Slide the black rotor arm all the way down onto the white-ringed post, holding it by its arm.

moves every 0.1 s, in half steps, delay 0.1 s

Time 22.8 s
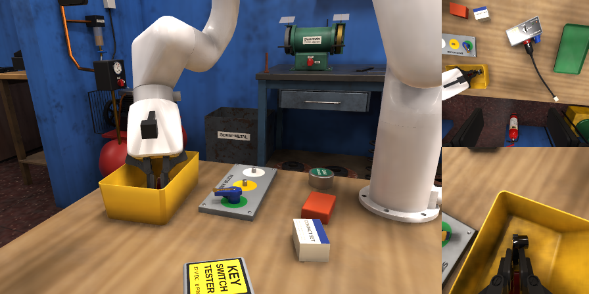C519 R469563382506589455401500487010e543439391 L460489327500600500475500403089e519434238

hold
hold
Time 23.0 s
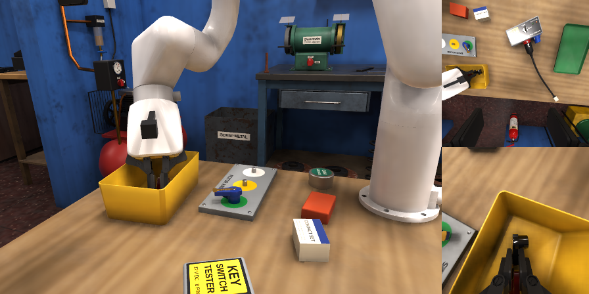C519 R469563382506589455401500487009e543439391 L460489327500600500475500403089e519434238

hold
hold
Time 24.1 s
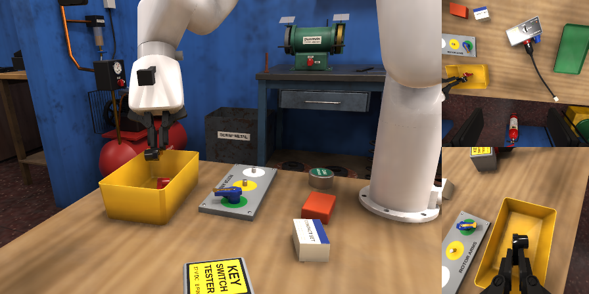C519 R469542394503586449400504501009e552435389 L460489327500600500474500403089e519434238

R555480533466556477500
R563500524462556473500
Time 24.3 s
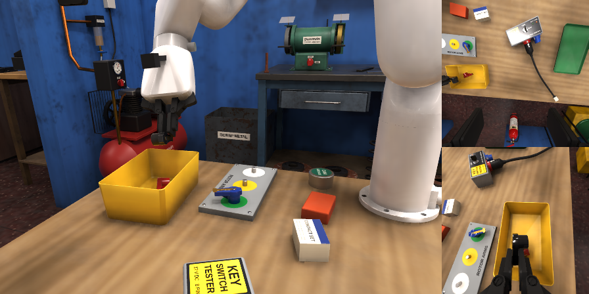C519 R474538398497580440403512521009e555433390 L460489327500600500475500403089e519434238

R561506522463552471500
R562512518461550466500
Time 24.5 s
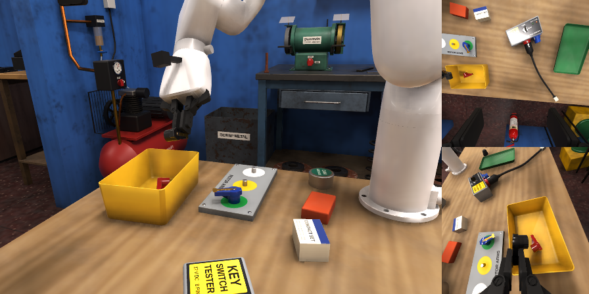C519 R481538400491572431411526538009e557433391 L460489327500600500475500403089e519434238

R563512520460548466500
R563510520460542464500
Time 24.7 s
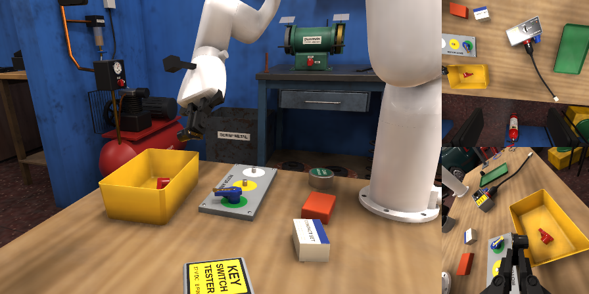C519 R488539402486562423424543549009e558433393 L460489327500600500474500403089e519434238

R563510520458540464500
R563510520454536461500
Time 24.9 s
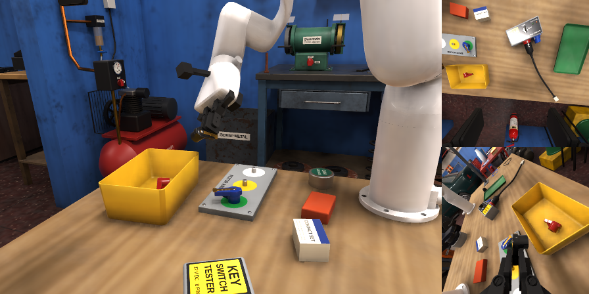C519 R495540405481553417438559552009e558434397 L460489327500600500474500403089e519434238

R563510522453534459500
R561508522453530459500
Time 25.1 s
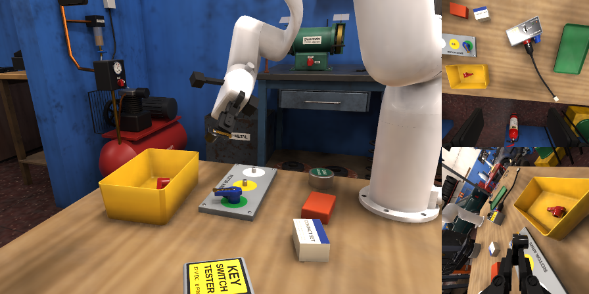C519 R503542407475538411460580545009e556437404 L460489327500600500475500403089e519434238

R563512522453526459500
R565518522451522458500
